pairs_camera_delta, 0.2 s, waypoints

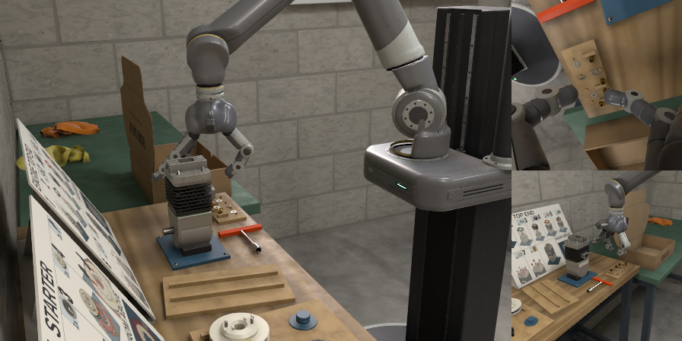R -94 10 1244, 3 95 33, -100 3 0, 32, tips 0 -36 160, 30 125 157, 0 19 160, -30 120 161. Base. Camera 1364, -2 -94 -33

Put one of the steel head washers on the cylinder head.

position x=+1 y=+25 z=+13 rotation rx=+0.0 ry=-0.1 rz=+0.2 grip=-9 thumb thumb_x=+0 thumb_y=+7 thumb_z=-2 index index_x=+0 index_y=+0 index_z=+0 middle middle_x=+0 middle_y=-3 middle_z=+0 ring ring_x=+0 ring_y=+5 ring_z=-4
